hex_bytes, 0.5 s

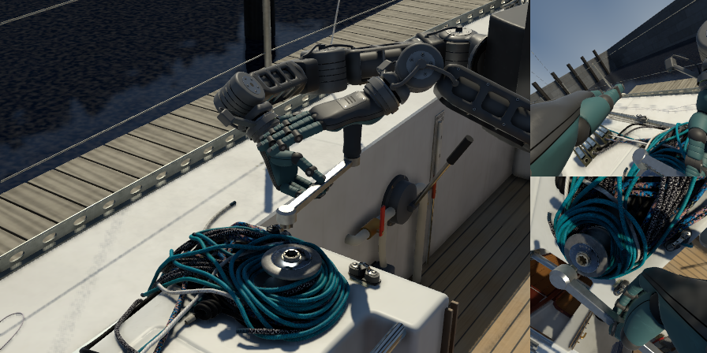R 81 662 1220, 79 4 -62, -4 100 1, 7, tips 15 37 122, 21 60 125, 4 59 124, -13 57 121. L 68 583 1149, -34 94 -3, 89 33 32, 30, tips 60 -101 75, 26 -141 100, 4 -153 104, -17 -143 99. Base. Camera 1056, -1 47 88, 100 2 0

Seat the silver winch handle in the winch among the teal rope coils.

800800800800800800FFF800800800800800800800800800800800800800800800800800800FFF623AB583D799C3F90A81DD5567B863D3268F800800800
